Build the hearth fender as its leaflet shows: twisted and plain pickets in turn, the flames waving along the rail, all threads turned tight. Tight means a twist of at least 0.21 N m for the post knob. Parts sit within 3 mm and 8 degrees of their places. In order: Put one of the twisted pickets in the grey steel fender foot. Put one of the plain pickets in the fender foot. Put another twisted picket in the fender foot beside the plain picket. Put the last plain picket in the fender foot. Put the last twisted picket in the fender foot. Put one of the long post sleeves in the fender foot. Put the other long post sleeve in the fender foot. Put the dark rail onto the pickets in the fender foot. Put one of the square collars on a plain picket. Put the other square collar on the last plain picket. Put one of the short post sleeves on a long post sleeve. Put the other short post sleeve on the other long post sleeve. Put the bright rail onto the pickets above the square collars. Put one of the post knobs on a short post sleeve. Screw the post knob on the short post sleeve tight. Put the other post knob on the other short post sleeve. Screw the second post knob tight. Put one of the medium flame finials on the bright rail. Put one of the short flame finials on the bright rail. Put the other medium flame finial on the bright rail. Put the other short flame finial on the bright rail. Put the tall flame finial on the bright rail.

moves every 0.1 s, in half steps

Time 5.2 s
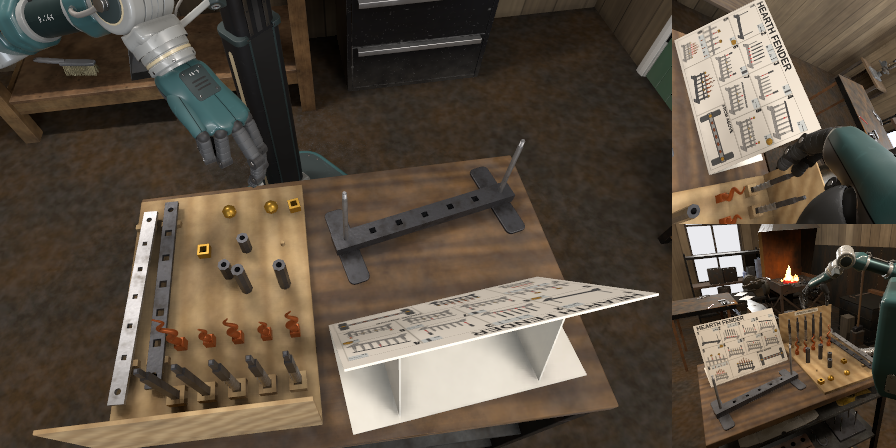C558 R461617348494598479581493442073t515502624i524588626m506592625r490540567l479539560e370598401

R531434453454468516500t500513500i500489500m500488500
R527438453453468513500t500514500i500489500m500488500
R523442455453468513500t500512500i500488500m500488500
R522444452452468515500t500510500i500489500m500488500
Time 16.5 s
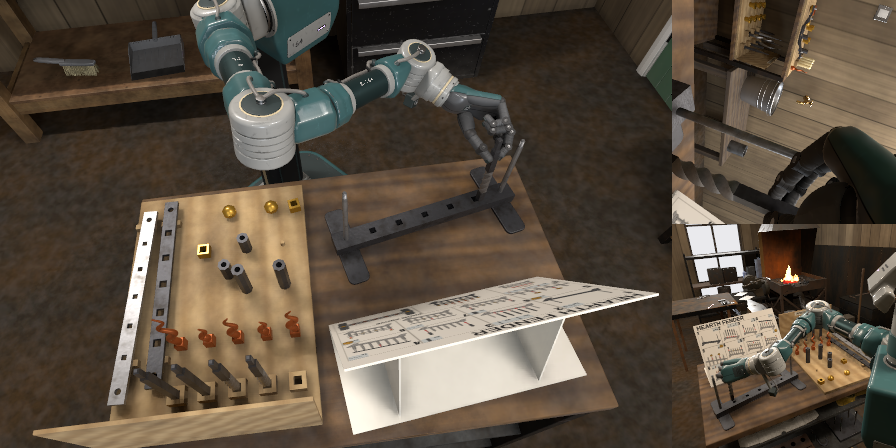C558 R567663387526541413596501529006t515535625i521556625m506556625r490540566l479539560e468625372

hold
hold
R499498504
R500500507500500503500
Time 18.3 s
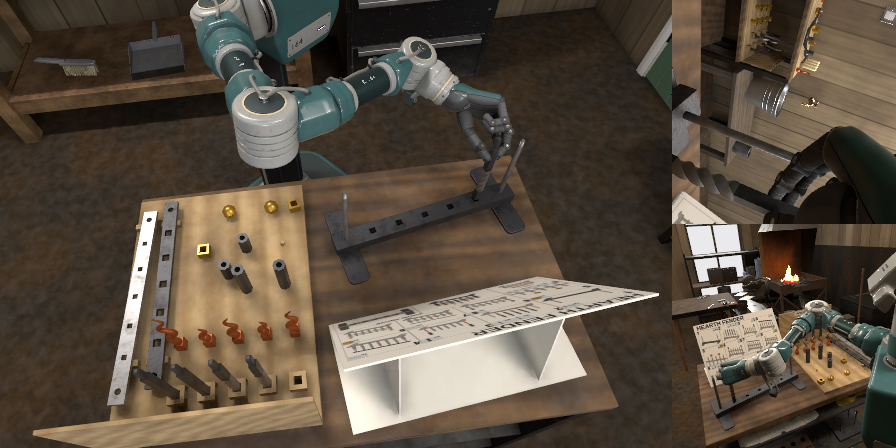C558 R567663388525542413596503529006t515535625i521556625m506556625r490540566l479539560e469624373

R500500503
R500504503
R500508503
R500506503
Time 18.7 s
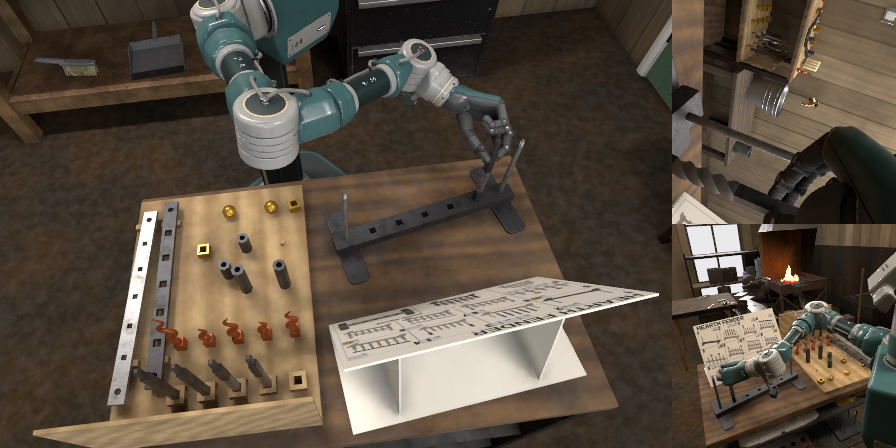C558 R567664388525542413596503529006t515535625i521556625m506556625r490540566l479539560e469625373

hold
hold
R498514503e502502501
R498526503
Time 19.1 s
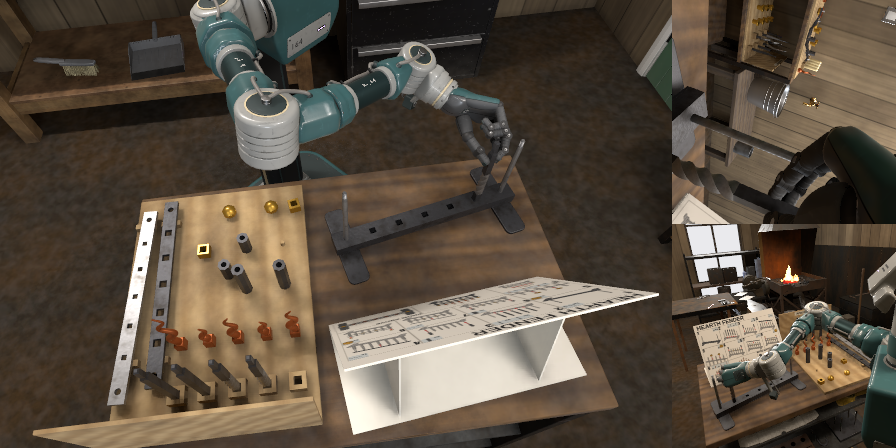C558 R567667388525542413596503529006t515535625i521556625m506556625r490540566l479539560e469625373

R499520504498500499500
hold
hold
hold
R500496503t498503499i500494498m499498499
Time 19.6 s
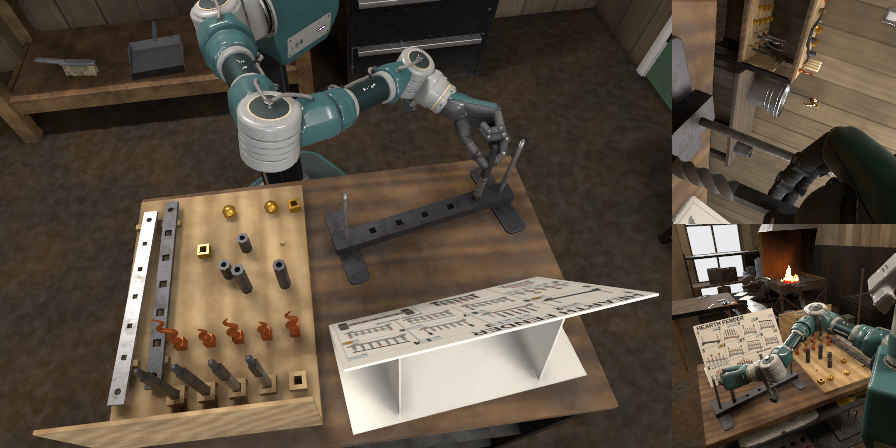C558 R567668388525541412596503529006t515535625i521556625m506556625r490540566l479539560e470627373

R500490503t499500500i500499500m500499500
R500470503t500499500i500501500m500501500
R499450504t500500499i499502500m501502500
R495434511t500499500i499503500m500502500
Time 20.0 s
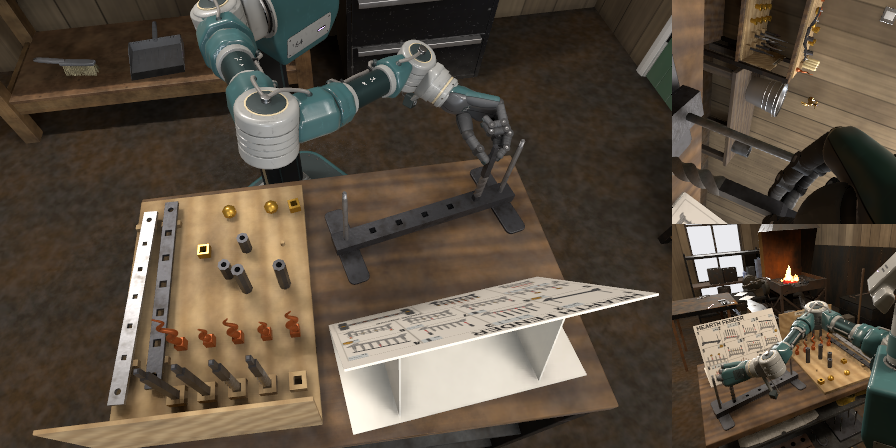C558 R567663388525541412596503529010t515533625i521558626m506557625r490540566l479539560e469624373

R490428517t500498500i499503500m500503500e492454504
R494438515t500493500i501508500m500508500
R499454509t500492499i502510500m500510500
R506472495t500494499i503508500
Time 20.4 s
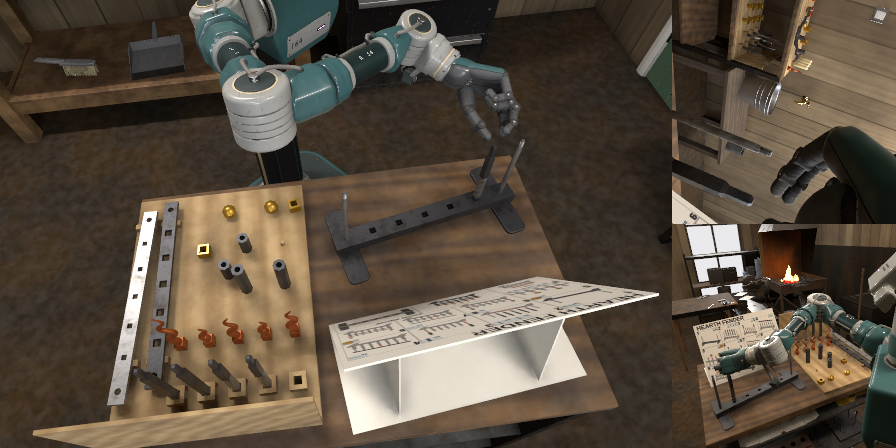C558 R566650391525541412596503529022t515527625i521565626m506564625r490540566l479539560e468616374

R508480486
R505492489
R502496497
hold
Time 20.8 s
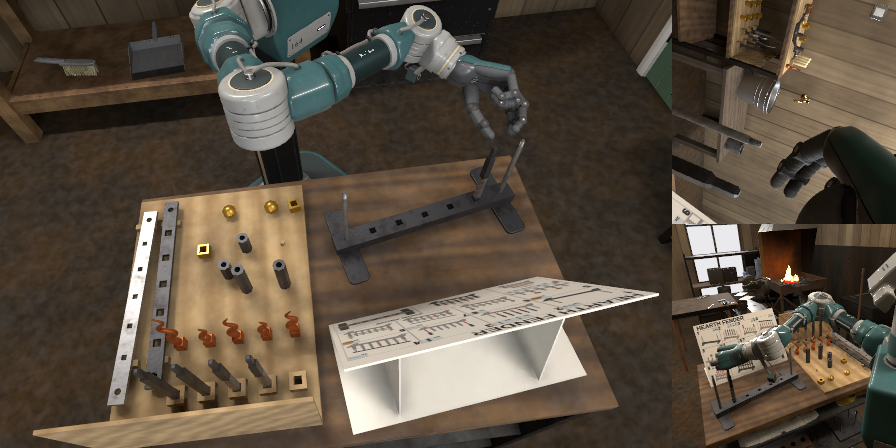C558 R567648388525541412596503529029t515525624i523569626m506569625r490540566l479539560e467615374

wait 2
Rt500497500i501503500m500503500
Rt500492500i501508500m500509500
Rt500487500i500513500m500514500
Rt500483500i500517500m500517500
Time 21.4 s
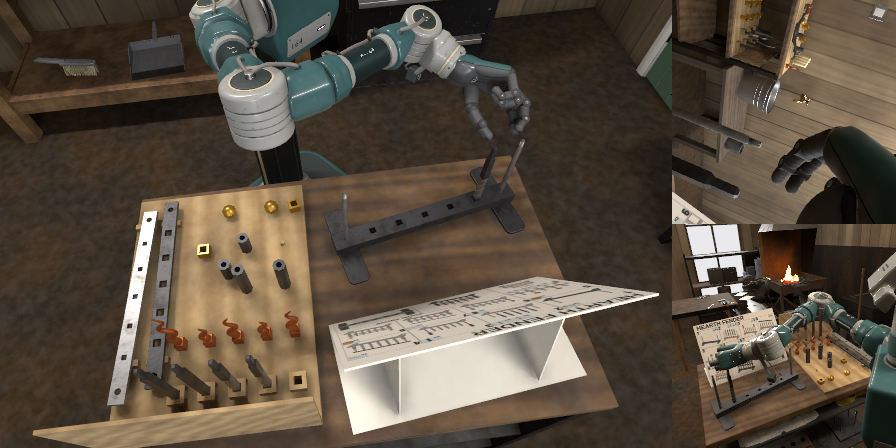C558 R567648388525541412596503529043t515518624i524576626m506577625r490540566l479539560e467615374

Rt500482500i500518500m500518500
Rt500481500i500516500m500518500
Rt501484499i500516499m500518500
Rt500487499i500512499m500513500
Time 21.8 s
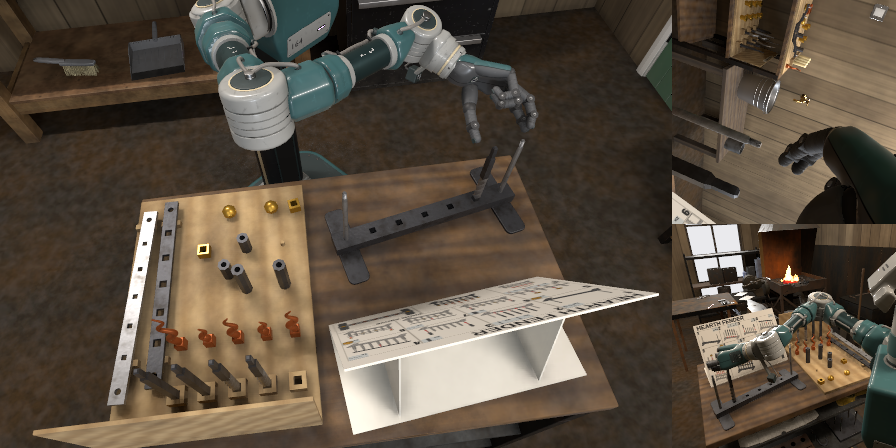C558 R567648388525541412596503529088t515495625i524598626m506599626r490540566l479539560e467615374

Ri500508498
Rt500496499
hold
Rt500499500i500503499
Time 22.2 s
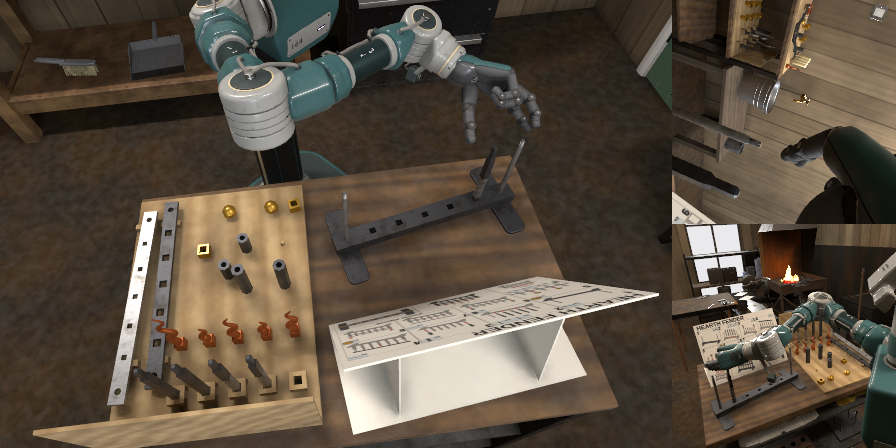C558 R567648388525541412596503529096t515488623i524602626m506606626r490540566l479539560e467615374

R494498498t500509502i500498500m500496500
R473496483t500515502i500493500m500491500
R450496466501502498500t500516501i500490500m500489500
R429496451500504497500t500511500m500489500e416506476
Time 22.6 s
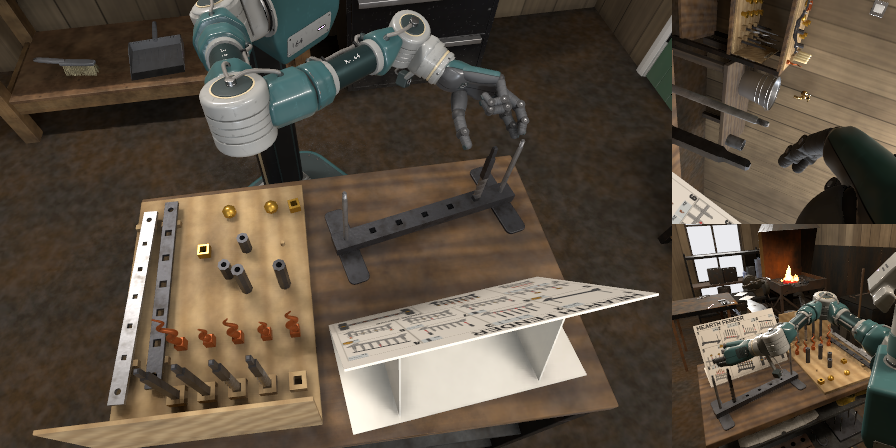C558 R560647383525541412596502528077t515503625i523593626m506597626r490540566l479539560e460616371

R416500442498506499500t500509500i500493499m500489500e398504478
R409500442497506500500t500511500i500490500m500489500
R408500443496506499500t500513500i500489500m500488500
R407498445496506499500i500489500m500488500
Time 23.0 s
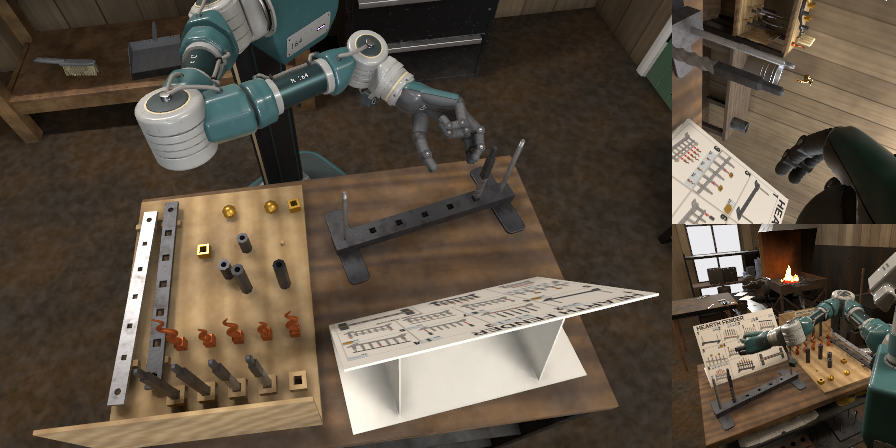C558 R540647370521539410597502524052t515516625i523582626m506583626r490540566l479539560e438618368

R405500444498506499500t500509500i500489500m500488500
R404498445498508499500t500508500i500488500m500488500e381520518
R404496445497508498500t500504499i500497499m500497499r500500499e381522528
R405494446496508499500t500499500i500498500m500498500r499500500e385526536
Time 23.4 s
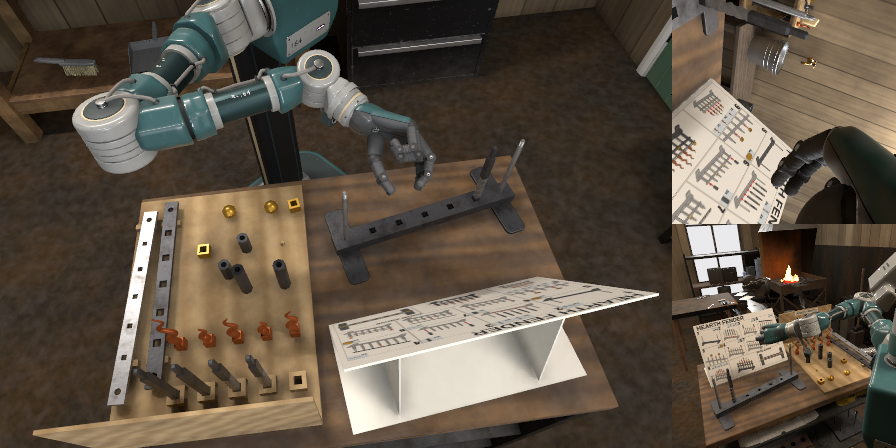C558 R520647358518537409598501519033t515524624i523572625m506572625r490540566l479539560e413623371

R404496448497506500500t500500499i500499500m500499500
R404496448498506499500t501512497i499492499m500492498r500500499l500500499
R404494445497506498500t500503500i500497500m500497500r501500500l501500500
R405494444498506499500t500508499i500496499m500496499r500500499l500500499
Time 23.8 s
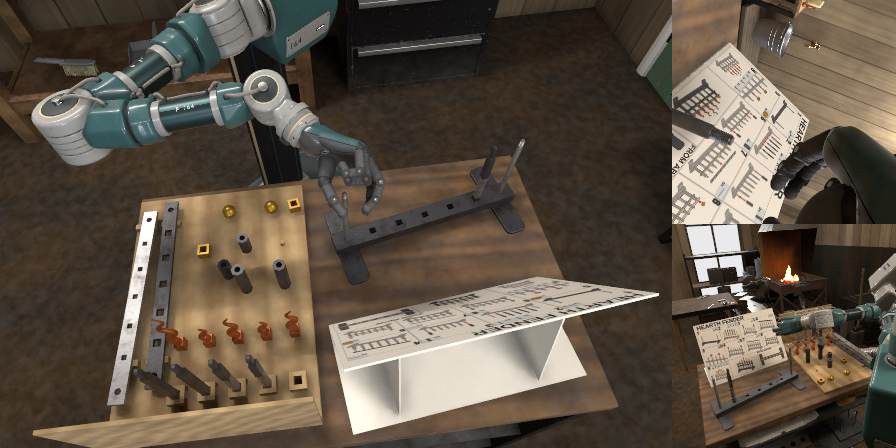C558 R499646346514536408599500515024t516529623i523567625m506567625r490540566l479539559e389631382

R407494445498506499500t499495502i501502501m500502501r500500501l501500500
R407494445
R406496442497504500500l500500501
R406496439t500498500e445532566
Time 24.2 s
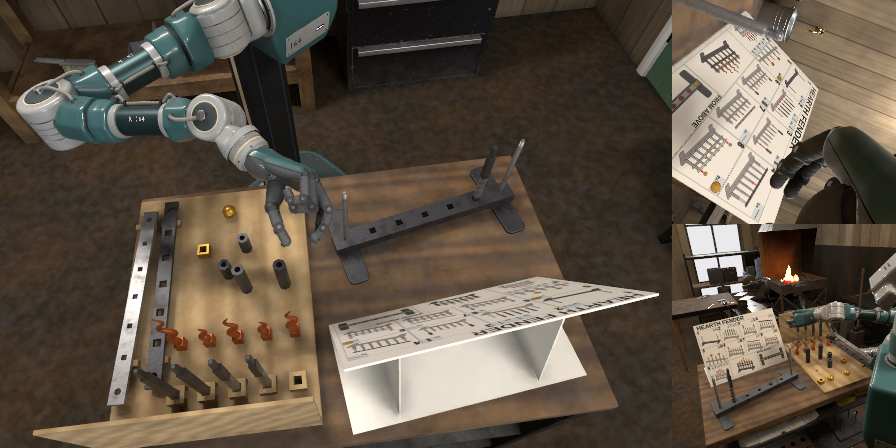C558 R479645333511535407599500512028t515525625i524569626m506569625r490540566l479539560e374638396

R409498439e454528560
R410498437e465516551
R412500434500500500500e472504542
R414504431e481498530
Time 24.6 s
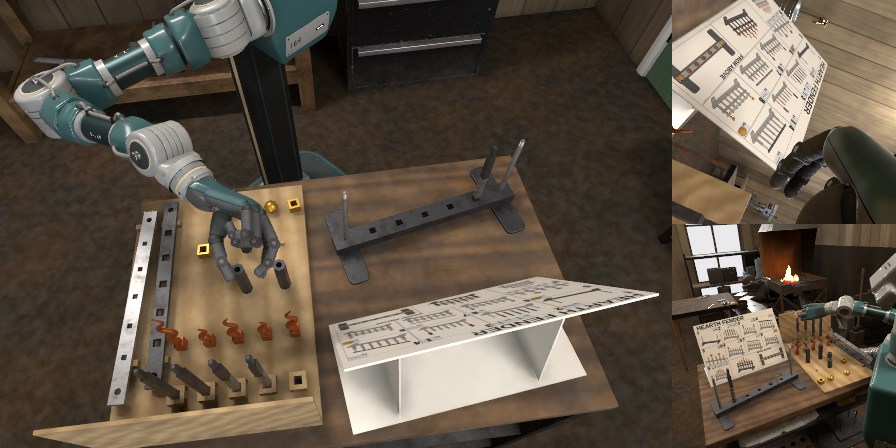C558 R459646319511535407599500512029t515525624i524569626m506569625r490540566l478539560e366641407

R420508427e491502516
R425514423
R431520421
R439530421
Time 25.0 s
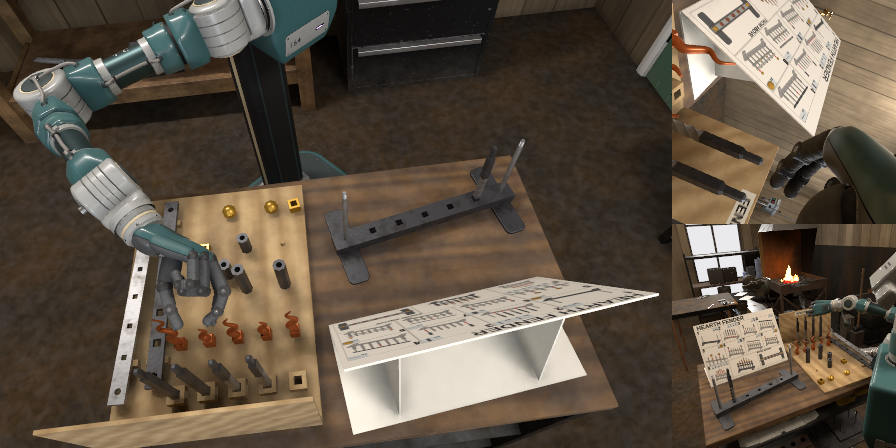C558 R443650302511535407599500512029t515525624i524569626m506569625r490540566l478539560e365641408

R451536428
R470540446
R486536468
R495520489
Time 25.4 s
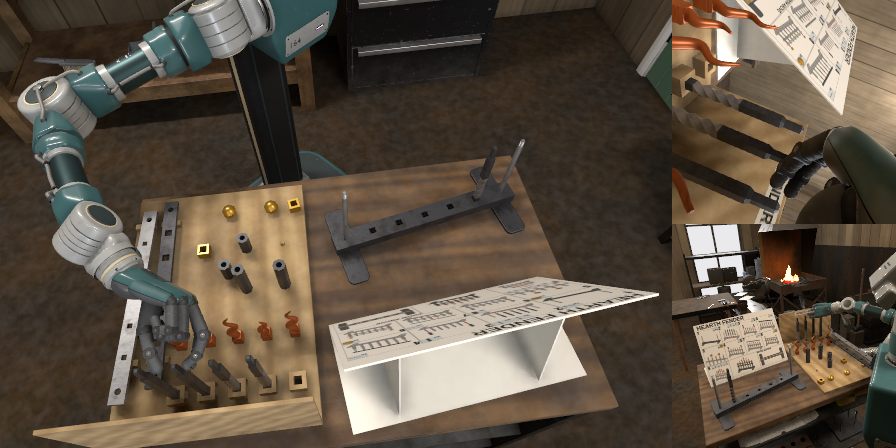C558 R437658291511535407599500512029t515525624i524569626m506569625r490540566l478539560e368642404

hold
hold
hold
R502516504500502500500
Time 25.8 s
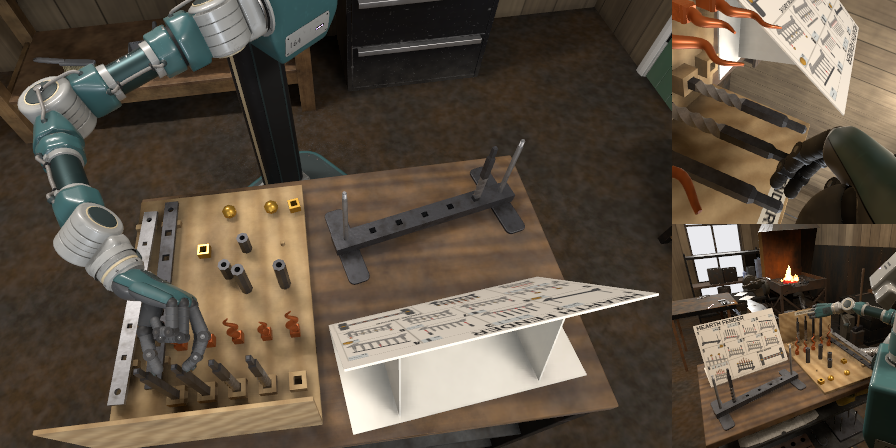C558 R437658291511535407599500512029t515525624i524569626m506569625r490540566l478539560e368642404

R502534504
R500540503500502500500
R500536503500502500500
R502530504
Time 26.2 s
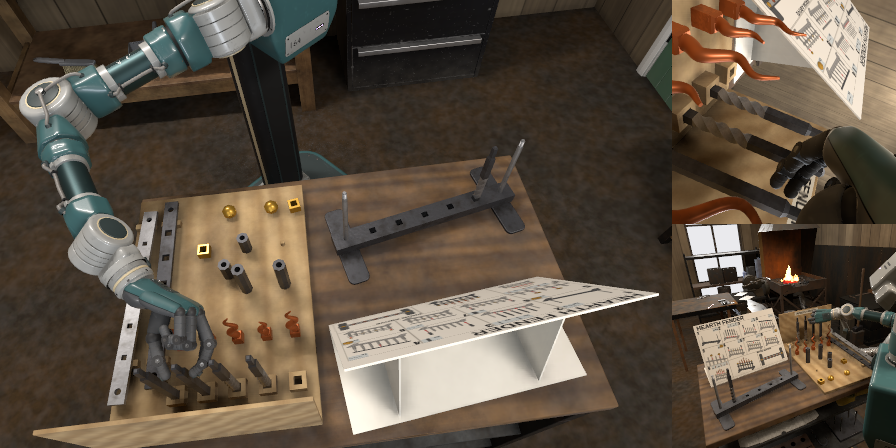C558 R437667291509535407599500510029t515525624i524569626m506569625r490540566l478539560e368643404

R502524504
R500512503
hold
hold
Rt501508500i497493500m498493500
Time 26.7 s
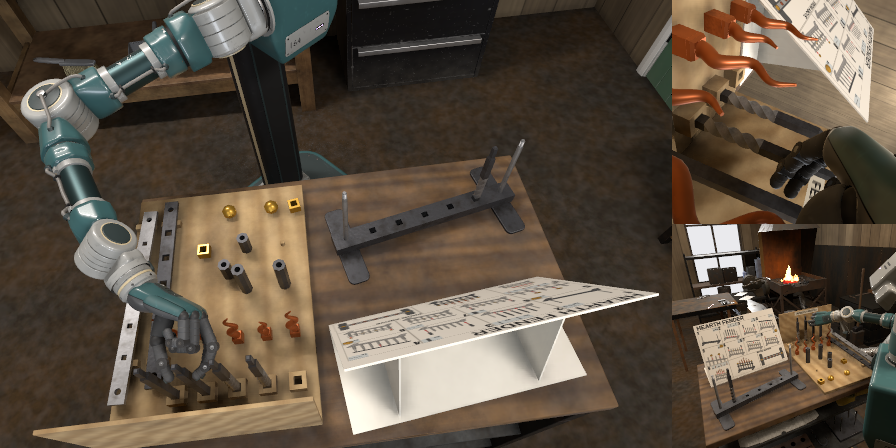C558 R437669291509535407599500510029t515525624i524569626m506569625r490540566l478539560e368644404

Rt501513500i498494500m497493501
R502498504t501513500i498494500m498493500
Ri500493500m499491499
Ri499493499m500490498
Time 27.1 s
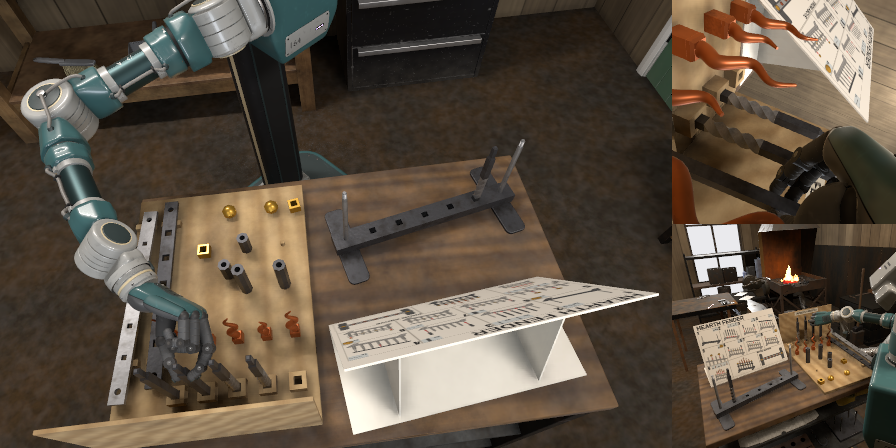C558 R437669291509535407599501510010t516536625i522562626m504561626r490540566l478539560e368644404

Rt500505500i499492499
Rt500509498i499490497m501490496
Rt501514496i499490497m501491496
Rt501516495m501491496
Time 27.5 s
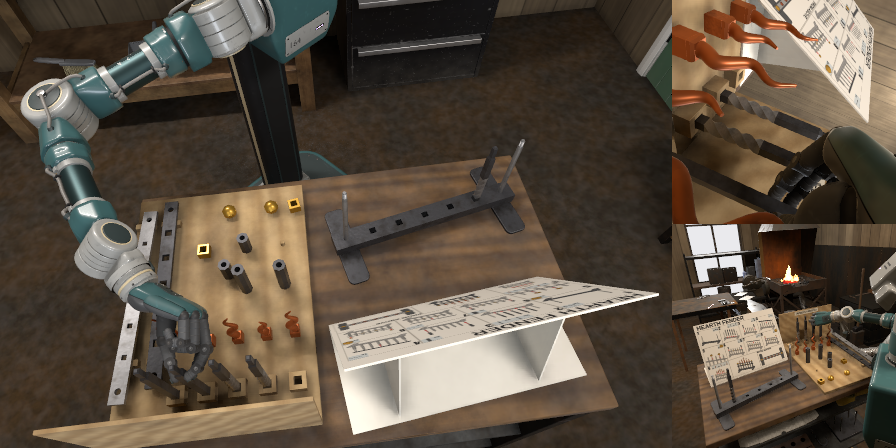C558 R437669291509535407599501510007t515534626i521556626m504557626r490540566l478539560e368644404

Rt500517495
Rt500519494
hold
hold
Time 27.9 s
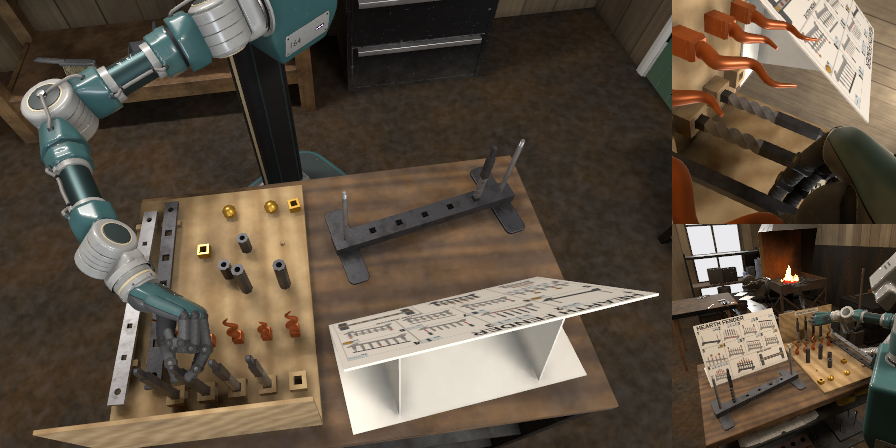C558 R437670291509535407599501510007t515535626i521557626m504557626r490540566l478539560e368644404

hold
hold
R502496504
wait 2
R500472503
R501446506
R505418514
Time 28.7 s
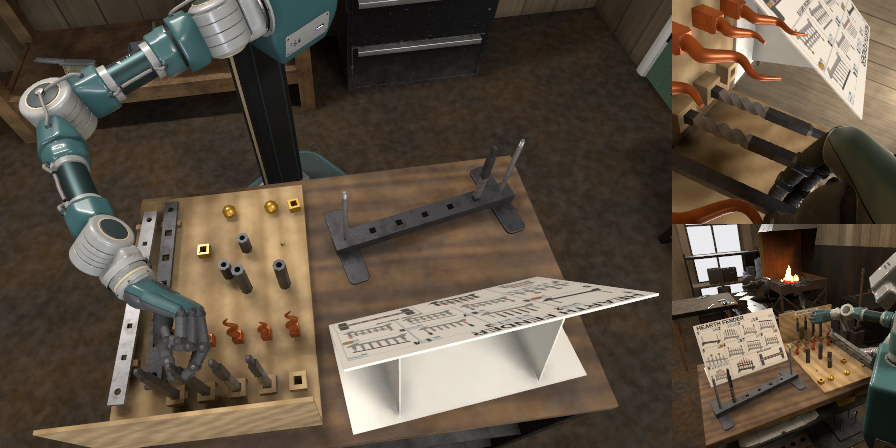C558 R437665291509535407599501510007t515535626i521557626m504557626r490540566l478539560e368643404

R511402523500498500500e496494505
R521400540
R531406557500496500500
R544426572499496502500
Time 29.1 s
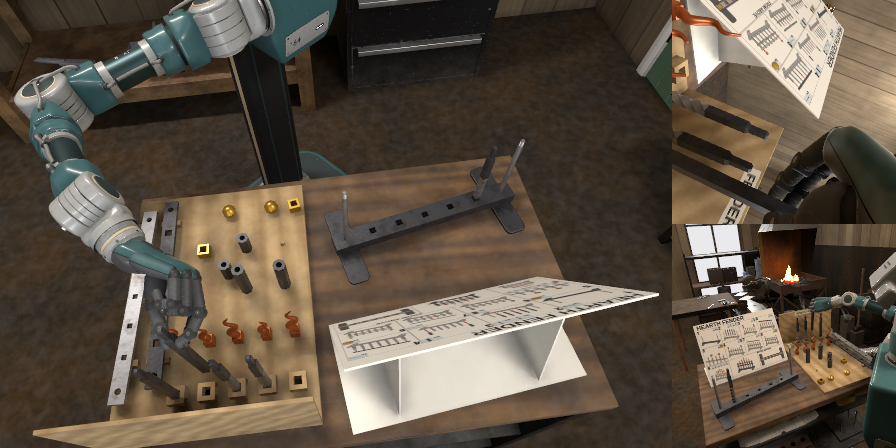C558 R441645299511536407599500512007t515535626i521557626m504557626r490540566l478539560e367641406

R557440578
R570458580500496500500
R577468581e501498496
R583480580500496500500e507500487
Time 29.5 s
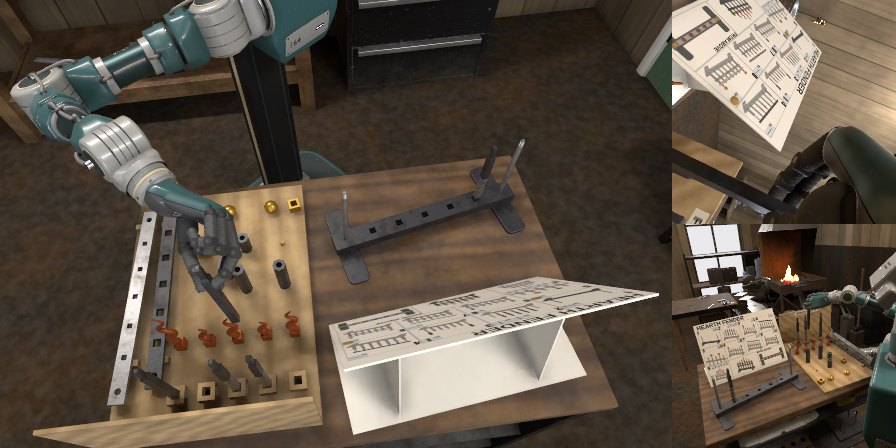C558 R455635315513535407599501514007t515535626i521557626m504557626r490540566l478539560e367639406

R585488577500496500500e511496481
R589492575500494500500e517492473
R590502573500494500500e525490466
R592506571500496500500e533488457
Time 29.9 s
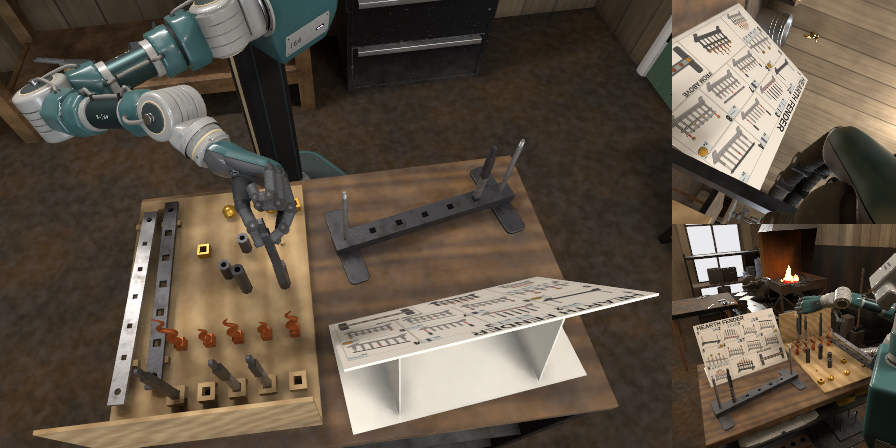C558 R474634330516535408598501518007t515535626i521557626m504557626r490540566l478539560e371638400

R591508568500496500500
R594512568500494500500
R594514565500494500500
R594516565500496500500
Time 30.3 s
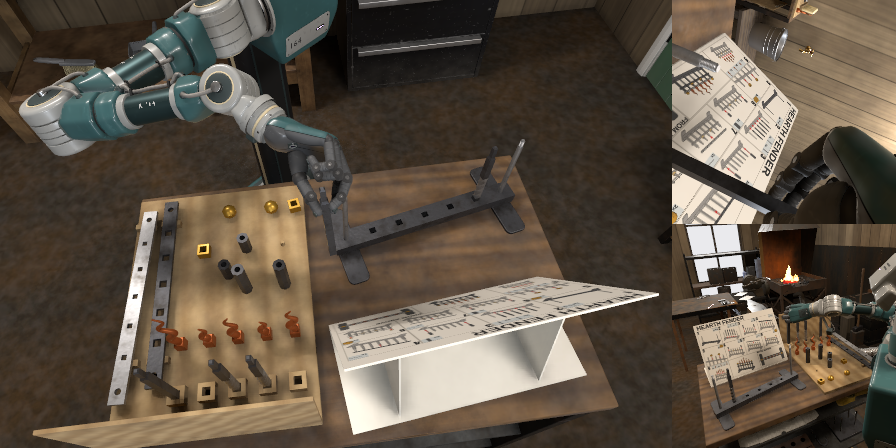C558 R494636343519535408598501521007t515535626i521557626m504557626r490540566l478539560e382633388

R594518565500496500500
R594520565500496500500
R592522564500494500500e595482448
R592524564e604482452
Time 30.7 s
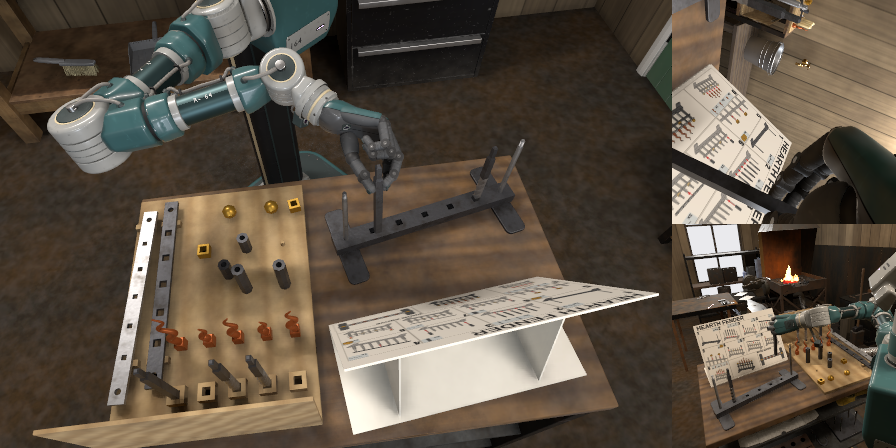C558 R514641357522535409597501524007t515535626i521557626m504557626r490540566l478539560e401629375

R590526563497496500500e612490458
R590530563499496502500e621496466
R590532563500496500500e618500474
R587536563500496500500
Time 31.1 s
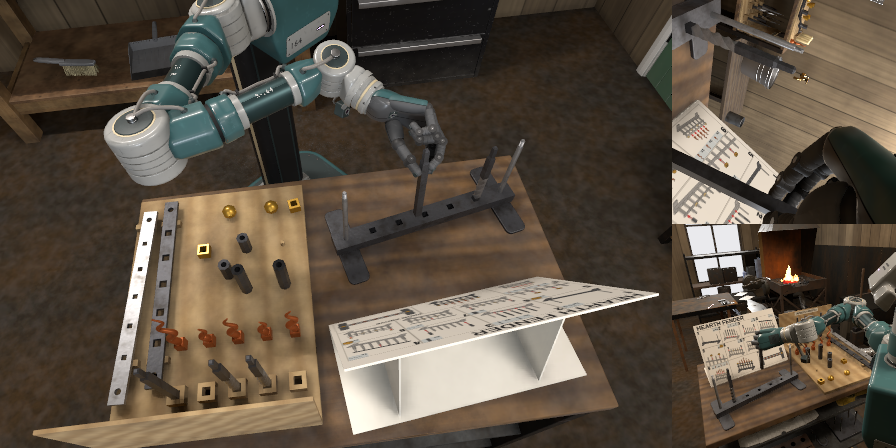C558 R534648369524535409596502527007t515535626i521557626m504557626r490540566l478539560e427627368

R584540561500496500500
R577546558500496500500
R567550551
R543546536e558522505
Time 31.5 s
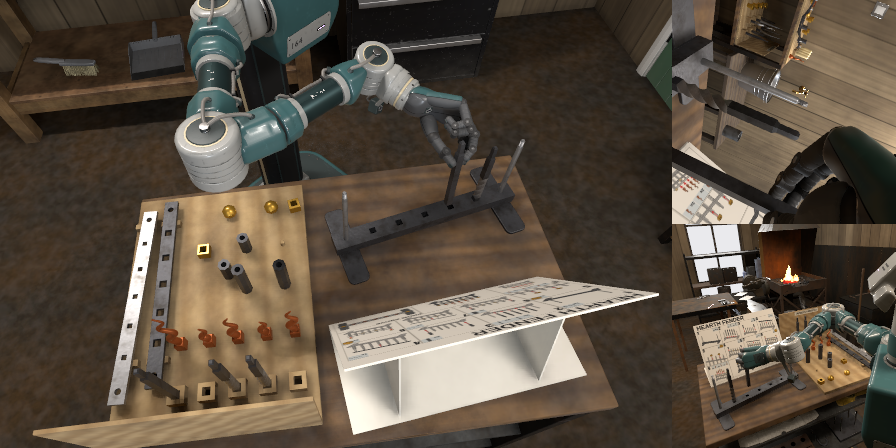C558 R550657381526535410596502529007t515535626i521557626m504557626r490540566l478539560e450632367

R520538520498498499500
R506522509
hold
hold
